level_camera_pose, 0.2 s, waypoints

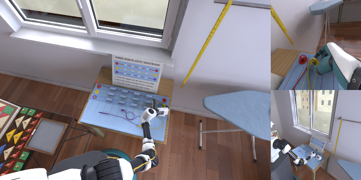R 231 1102 456, 19 69 69, 97 0 -26, 15, tips 16 26 124, 15 68 126, 6 44 65, -10 42 58, -22 41 53. Base. Camera 1118, -1 88 48, 100 1 0
R558776364519569569597500474015t500500500i500500500m500500500r500500500l500500500 B500500500

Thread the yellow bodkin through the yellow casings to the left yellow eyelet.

R558774364519569569597500474018t500497500i500502500m500500505r500499505l501498504
